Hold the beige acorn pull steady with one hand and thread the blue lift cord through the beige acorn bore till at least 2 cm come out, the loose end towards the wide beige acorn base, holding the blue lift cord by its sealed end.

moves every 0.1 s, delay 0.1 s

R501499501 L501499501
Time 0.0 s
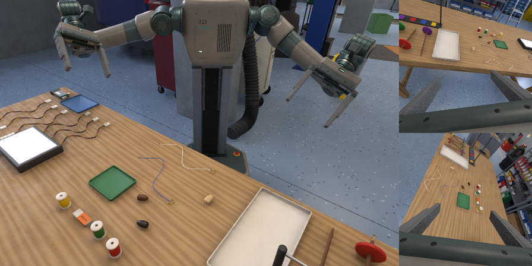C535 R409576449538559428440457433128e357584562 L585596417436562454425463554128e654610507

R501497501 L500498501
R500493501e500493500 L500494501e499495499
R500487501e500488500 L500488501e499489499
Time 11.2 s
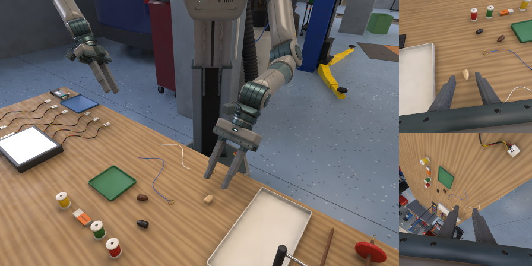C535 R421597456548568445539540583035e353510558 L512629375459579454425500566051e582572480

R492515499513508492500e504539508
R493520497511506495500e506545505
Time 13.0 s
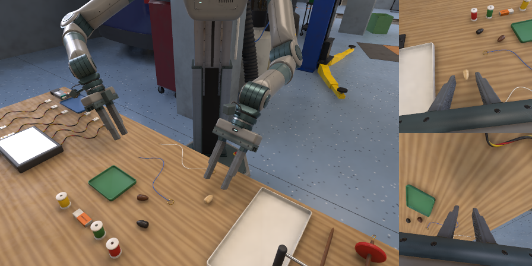C535 R431632433538589474527516595035e374556528 L512629375459579454425500566051e582572480

R525502479505492511500
R526499480506492511500
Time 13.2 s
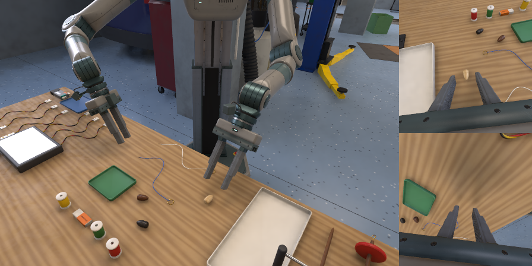C535 R435633429534591478522515597035e378558521 L512629375459579454425500566051e582572480

R527496482506492512500
R526493484506492512500
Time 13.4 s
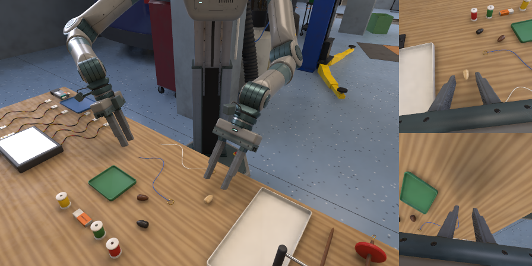C535 R439633426530594483516512598035e382559514 L512629375459579454425500566051e582572480

R525490486506493512500
R523488488506494512500
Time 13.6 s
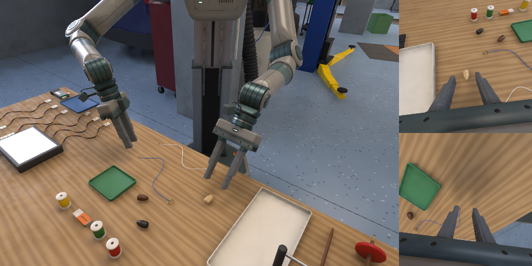C535 R443632423524596488511510599035e387559507 L512629375459579454425500566051e582572480

R522487490506494512500e533499463
R519486492505495511500e532499466
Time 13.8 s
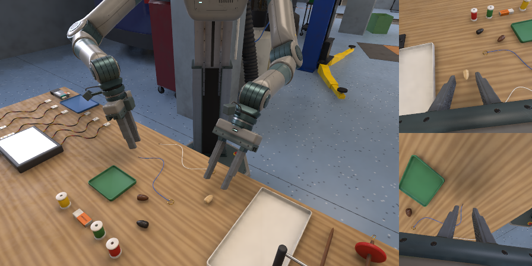C535 R446630421518598492508507599035e392558501 L512629375459579454425500566051e582572480

R518485493505496510500e530499470
R516485494504497510500e527498473
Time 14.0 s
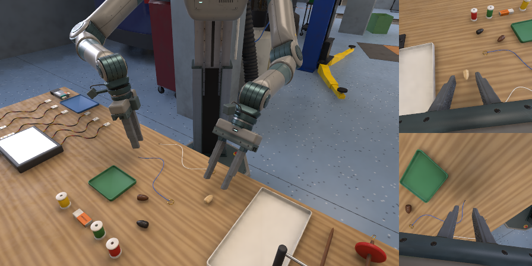C535 R449628420513599495505505600035e396558497 L512629375459579454425500566051e582572480

R513485495503497509500e524497476
R512486496503497508500e522496479
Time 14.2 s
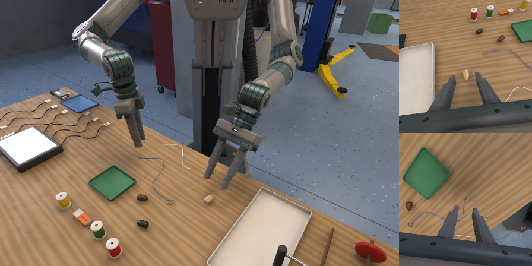C535 R451626419508600497503503600035e400558493 L512629375459579454425500566051e582572480

R510487498502498506500e518496483
R508489498502498505500e516497485
